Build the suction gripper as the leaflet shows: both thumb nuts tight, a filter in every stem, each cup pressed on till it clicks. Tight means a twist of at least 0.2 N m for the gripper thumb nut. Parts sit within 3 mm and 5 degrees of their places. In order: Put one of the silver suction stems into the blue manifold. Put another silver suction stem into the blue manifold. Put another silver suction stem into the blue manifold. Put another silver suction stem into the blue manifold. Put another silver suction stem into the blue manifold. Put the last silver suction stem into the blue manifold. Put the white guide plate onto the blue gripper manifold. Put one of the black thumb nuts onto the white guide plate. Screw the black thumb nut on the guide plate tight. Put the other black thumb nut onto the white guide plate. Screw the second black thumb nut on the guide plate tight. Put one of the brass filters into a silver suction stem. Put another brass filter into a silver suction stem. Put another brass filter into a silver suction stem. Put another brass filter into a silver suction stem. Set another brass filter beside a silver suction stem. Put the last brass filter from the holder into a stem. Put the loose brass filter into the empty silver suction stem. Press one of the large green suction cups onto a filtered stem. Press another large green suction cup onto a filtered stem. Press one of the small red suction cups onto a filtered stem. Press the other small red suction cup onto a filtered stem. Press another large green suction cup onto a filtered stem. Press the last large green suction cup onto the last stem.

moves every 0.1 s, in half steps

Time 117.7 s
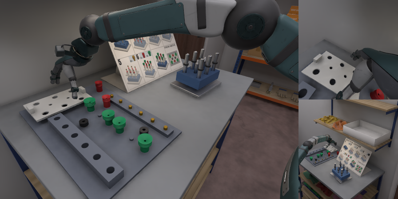C532 R431573372483596478423501564096t516476616i521618617m504618618e548513340

R476518488
R490510494
hold
hold
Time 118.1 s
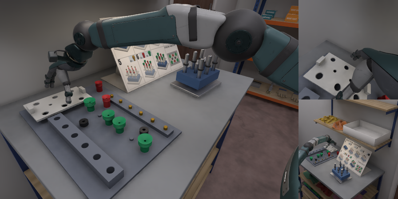C532 R428576371482596477423501564096t516476616i521618617m504618618e546517339

hold
R499514498
R501526496
R501534496
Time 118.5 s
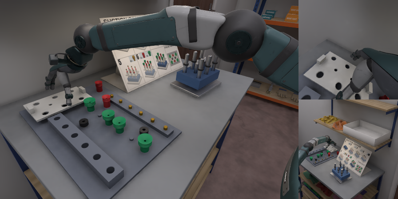C532 R428578370482596477423500564096t516476616i521618617m504618618e545517339

R502532499501500502500
R502528499
R500520500
R500512500
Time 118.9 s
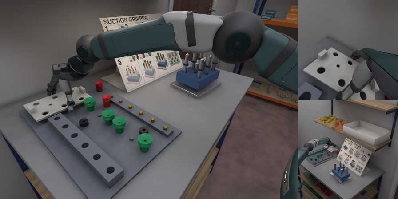C532 R428584370481596477423500564096t516476616i521618617m504618618e545518339

hold
hold
hold
Rt500505503i500494504m500495504
hold
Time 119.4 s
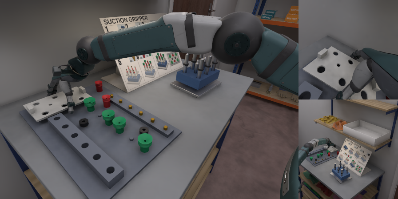C532 R428585370481596477423500564096t516477617i521617618m504617619e545518339

Ri500494504m500494504
Ri500493504m500493503
Ri500493504m500493503
Rt500501501i500497501m500494502
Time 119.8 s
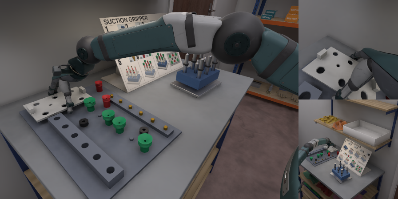C532 R428584370481595477423500564096t516481619i521610623m504609624e545518339

Rt500496498m500495501
Rm500495501
hold
hold
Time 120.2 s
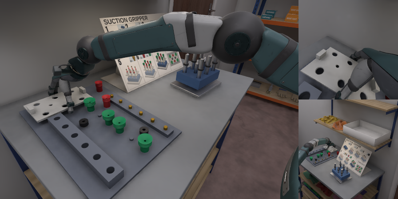C532 R428584370480595478423499564096t516478617i521609623m505605625e545518339

Rm499494501
hold
R499500498m499494500
Rm499494500
Rm500495500
Rm500494501
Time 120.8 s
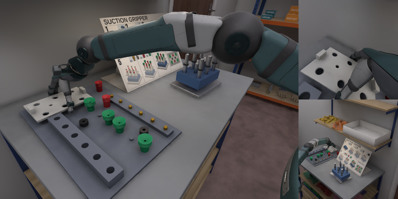C532 R428584370481596478423499564096t516478617i521609623m504600625e545518339

Rt499503501i500498501m500498501
Rt500506502i500496501m500498500
Rt500508503i500495502m500498501
Rm500497500
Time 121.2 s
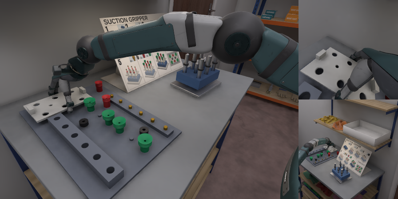C532 R428584370481596478423499564096t516482619i521606624m504599625e545518339

Ri500497501m500495500
Rt499503501i500495502
R500500500
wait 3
R500498500
R500494500
